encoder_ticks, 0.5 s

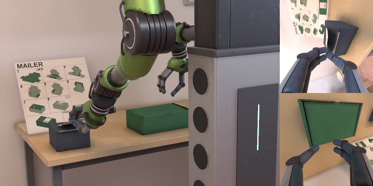R joints -2 14 74 -18 -83 -87, 577 -188 133, 9 38 -92, -6 93 37, 36, tips 0 -27 145, 12 25 146, -12 26 146. L joints -4 -29 97 -19 -41 26, 409 264 112, 91 23 -35, -36 1 -93, 0, tips 0 6 144, 12 -7 146, -12 -5 147. Torso joints 806. Base. Camera -983 707 492, 88 -43 -20, -45 -89 -3
2029,2212,2889,1842,1106,1058,36,0,-27,145,12,25,146,-12,26,146,2007,1713,3148,1833,1582,2340,0,0,6,144,12,-7,146,-12,-5,147,806,0,0,2048

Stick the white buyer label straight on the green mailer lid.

2029,2214,2883,1842,1109,1059,36,0,-27,145,12,25,146,-12,25,146,1760,1729,3220,1750,1408,2587,0,0,-7,137,12,4,141,-12,8,141,806,0,0,2048
